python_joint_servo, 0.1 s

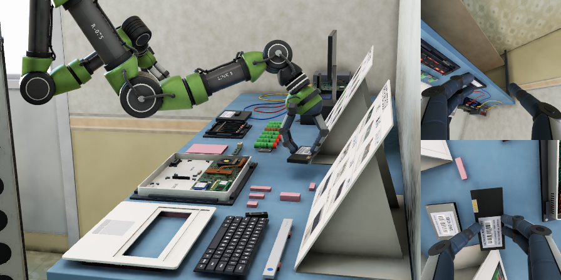R joints 8 22 87 -21 -74 -149, 646 -334 70, 0 0 -100, -78 63 0, 34, tips 0 -26 145, 12 25 146, -12 25 146. L joints 1 -15 137 -47 -101 -75, 421 329 137, 52 17 -84, -37 93 -4, 59, tips 0 39 146, 12 -37 147, -12 -37 147. Torso joints 630. Base. Camera 16 -1761 503, 25 93 -26, 96 -27 -3
right.servo_j([0.132, 0.387, 1.516, -0.358, -1.297, -2.601])
right.gripper.move(0.034)
right.move_thumb(0.000, -0.026, 0.145)
right.move_index(0.012, 0.025, 0.146)
right.move_middle(-0.012, 0.025, 0.146)
left.servo_j([0.026, -0.270, 2.394, -0.823, -1.768, -1.316])
left.gripper.move(0.059)
left.move_thumb(0.000, 0.039, 0.146)
left.move_index(0.012, -0.037, 0.147)
left.move_middle(-0.012, -0.037, 0.147)
torso.move(0.630)
base.move(0.000, 0.000, 0.000)

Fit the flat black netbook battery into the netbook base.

right.servo_j([0.097, 0.215, 1.774, -0.346, -1.375, -2.640])
right.gripper.move(0.019)
right.move_thumb(0.000, -0.010, 0.139)
right.move_index(0.012, 0.012, 0.143)
right.move_middle(-0.012, 0.012, 0.142)
left.servo_j([0.026, -0.271, 2.395, -0.823, -1.768, -1.316])
left.gripper.move(0.060)
left.move_thumb(0.000, 0.040, 0.145)
